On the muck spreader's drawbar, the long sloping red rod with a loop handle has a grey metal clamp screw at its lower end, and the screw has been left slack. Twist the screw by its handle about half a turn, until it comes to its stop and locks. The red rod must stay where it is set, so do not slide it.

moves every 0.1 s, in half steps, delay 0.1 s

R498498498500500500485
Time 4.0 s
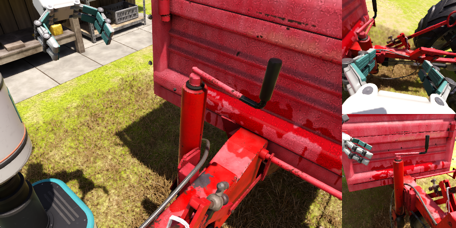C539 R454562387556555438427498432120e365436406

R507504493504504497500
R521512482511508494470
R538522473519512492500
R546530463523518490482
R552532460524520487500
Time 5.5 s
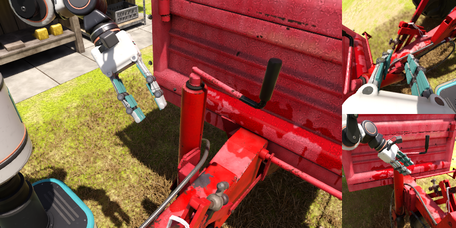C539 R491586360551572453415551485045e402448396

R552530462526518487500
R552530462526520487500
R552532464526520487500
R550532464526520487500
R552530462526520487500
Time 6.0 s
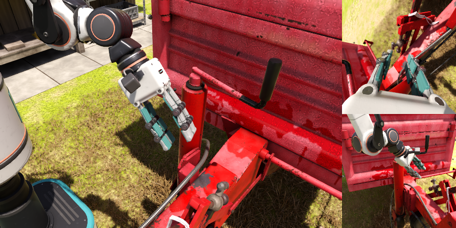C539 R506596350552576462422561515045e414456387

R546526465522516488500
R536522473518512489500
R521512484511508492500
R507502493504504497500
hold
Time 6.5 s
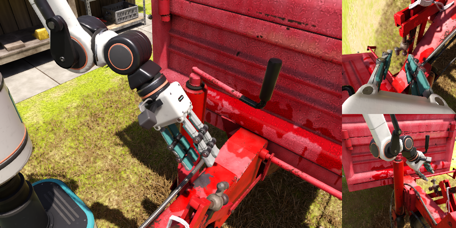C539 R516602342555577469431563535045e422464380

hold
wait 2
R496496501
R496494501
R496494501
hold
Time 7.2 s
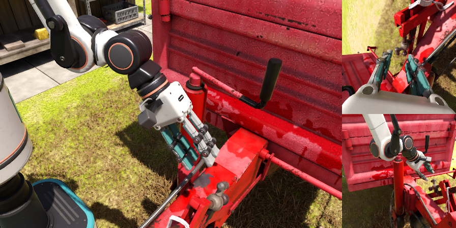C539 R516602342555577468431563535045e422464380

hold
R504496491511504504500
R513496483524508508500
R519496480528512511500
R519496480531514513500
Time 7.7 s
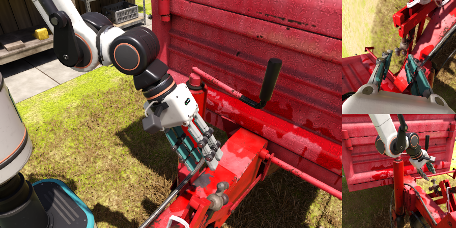C539 R518602340551583475430556545045e421464378

R519498484529516515500
R519502484527518515500
R520504486527518515500
R518506487526518518500
R516508487524518520500
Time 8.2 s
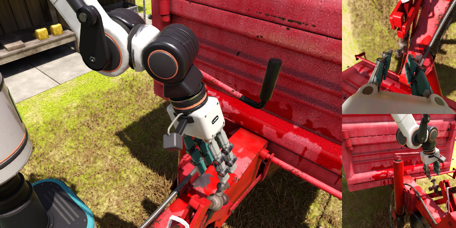C539 R524603335535594493433530568045e423468373

R517510491522518522500
R515514493519516525500
R513516494517516527500
R513518496516514530500
R511520496514512530500
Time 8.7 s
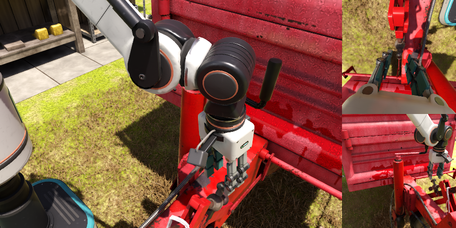C539 R529607333511599508442500582045e431480367

R510522498510508533500
R506524499508506535500
R502524502507502535500
R500522502504498534492
R499516504501496526500
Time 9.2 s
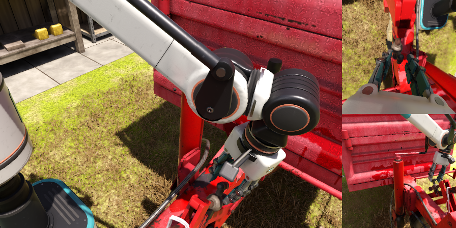C539 R532615333479596517451475583045e442503364

R494510503499496518500
R494502501500498510500
hold
hold
hold
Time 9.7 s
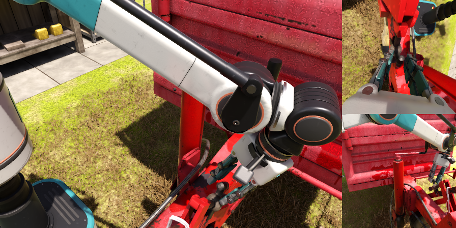C539 R531617333467593517453468582037e447517364

hold
R498498500500500500463
hold
hold
hold
hold
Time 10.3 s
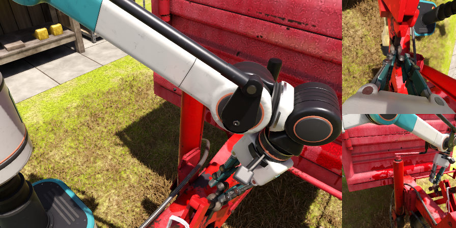C539 R532617334467593517453468582022e447517364

hold
R496496499500506498500
R496496499495514493500
R496496499492522489500
R496496499489528486500
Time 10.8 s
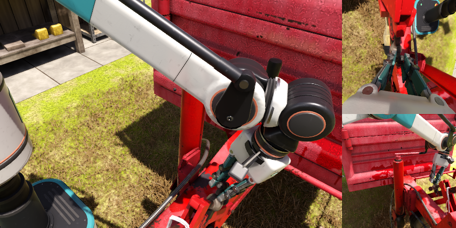C539 R531617334472595514456474586022e446513365

R496494499489532484500
R496494499489534484500
R496494499491534483500
R496494499491534483500
R494496499491534483500
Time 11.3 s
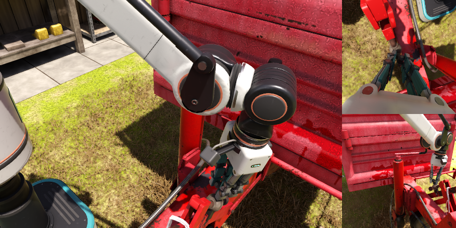C539 R531616334490599506477492597022e441497367

R494496499490534481500
R494496499490534481500
R494496501490534481500
R494496501492534481500
R494496501492532481500
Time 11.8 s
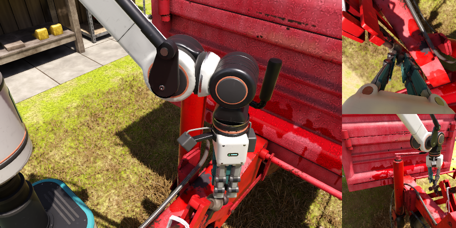C539 R530616334508599492505508600022e437486370

R494496501492532479500
R494496501492532479500
R494496501492532479500
R494496501492532479500
R494496501492530479500
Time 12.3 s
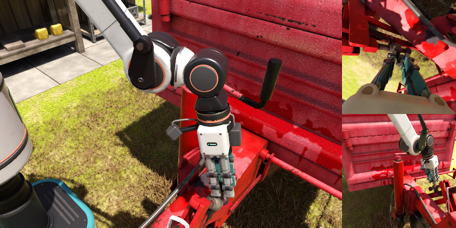C539 R530616334522594475535517592022e435481375

R494498501492530477500
R494498501492530477500
R494498501492528477500
R494498503491528475500
R494498503491528475500
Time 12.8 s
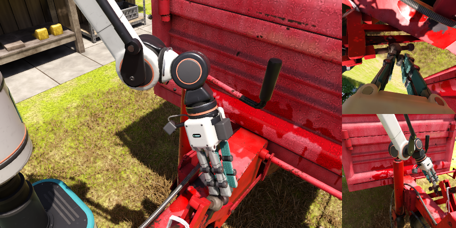C539 R529616335529585456561519577022e436481380

R494498503492526477500
R494498501494522481500
R494498501497514484500
hold
hold
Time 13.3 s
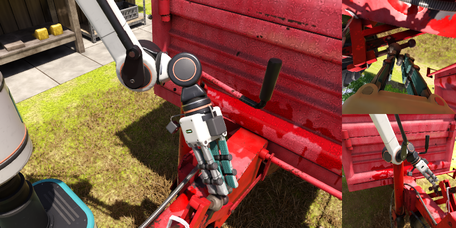C539 R529616335531575442576516563023e439484385

R496496499509502496514
R496496499516502499500
R496496499523502502500
R496494499527502505500
R498494498530502509500
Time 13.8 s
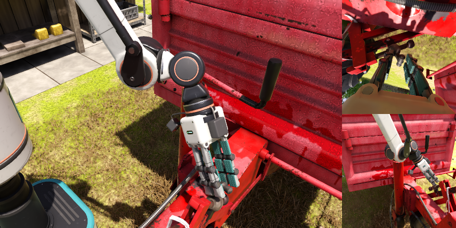C539 R529616335529582451577511563037e437482383

R499494496531502515500
R501494496532502519500
R501494496532502519500
R500496498530502521500
R500496498529502523500
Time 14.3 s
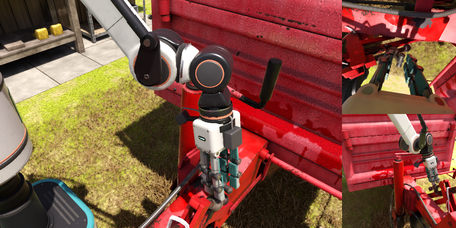C539 R529615334514596477577504563037e435481376

R501496496527502524500
R501498496527502524500
R502498498525502526500
R500498498523502528500
R500500498522504529500
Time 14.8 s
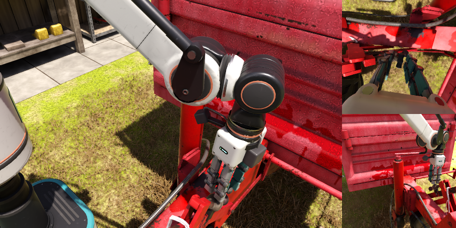C539 R530615334489599502577507563037e440493369

R502502498520506529500
R500502498517506525500
R498500498511504518500
R498498498506502509500
R498498500
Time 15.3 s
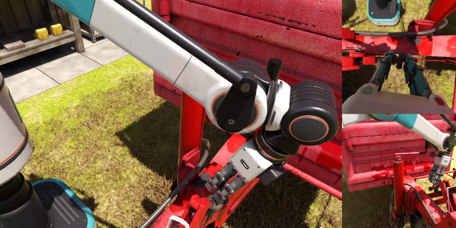C539 R531616333468593518578514561037e446514364

R496498501500500500500
R496498501500500500463
hold
hold
R498496500
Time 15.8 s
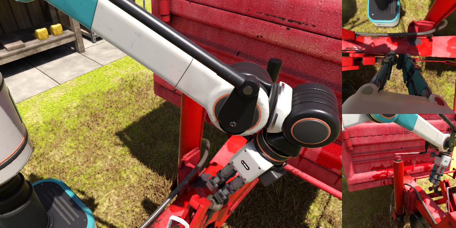C539 R531616333467593519578515561024e446516363

R498496500500500498500
R498496500497506492500
R496496501494514487500
R496496501491522483500
R496496501488526480500
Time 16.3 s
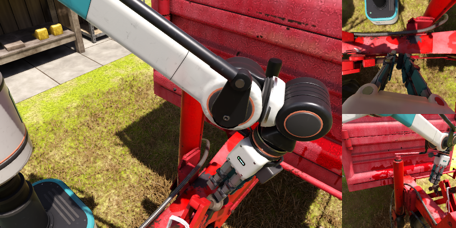C539 R530616334472595515583515554023e446511364

R496496501486526478500
R496496501486526478500
R496496501486526478500
R496496501485526476500
R496496501485526476500
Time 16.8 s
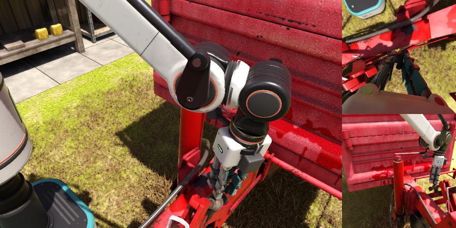C539 R530616334492600504595507529023e441495367

R496496501486524478500
R496496503486524478500
R496496503483524477500
R496496503483524477500
R496496503486524478500
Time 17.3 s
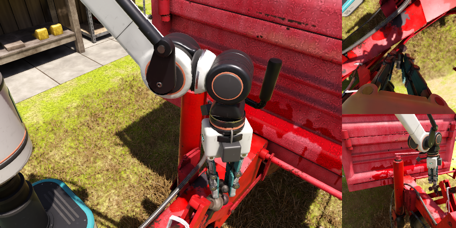C539 R529616335508599488600492503023e437485372

R496496503484524479500
R496496503484524479500
R496496503484522479500
R496496503484522479500
R496496503482524479500
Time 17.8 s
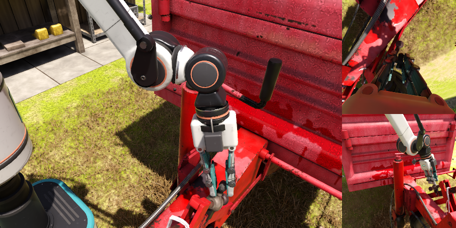C539 R529617335519593470595474481022e435481377

R496496503482524479500
R496496503484520481500
R496496503487516482500
R496496501489512486500
R496496501490510488500
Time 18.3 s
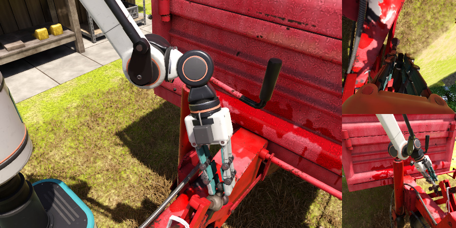C539 R529617336524585453584458467023e437482382

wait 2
R496496501
hold
R496496501497500494517
R494492503497496494500
R491488506499490494500
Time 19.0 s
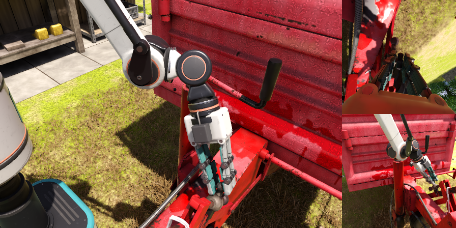C539 R529617336525583450582455466023e438483383

R486478511499484492500
R483468515499480492514
R469448522502476491500
R454432527506474487510
R444424525507476484500
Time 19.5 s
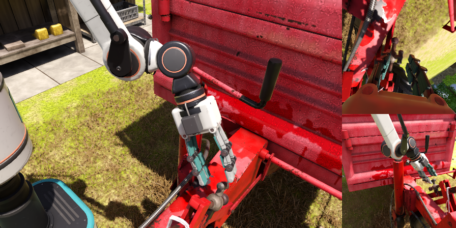C539 R525610340537582456584451479050e431474383

R441426521508478488500
R448438516506482491500
R459454510503486493500
R478474504501492496500
hold
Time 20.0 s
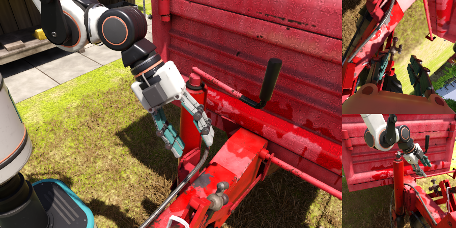C539 R511592345552579469582443492060e413456384

hold
hold
hold
hold
hold
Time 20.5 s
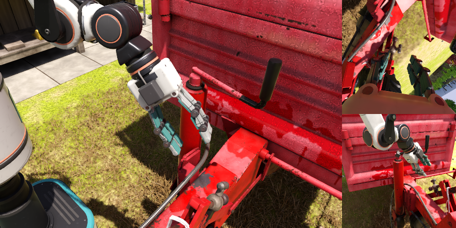C539 R511592345553579469581442493060e412455384

hold
hold
hold
hold
hold
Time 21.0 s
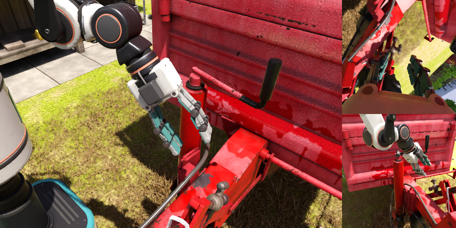C539 R511592345553579469581442493060e412455384

done
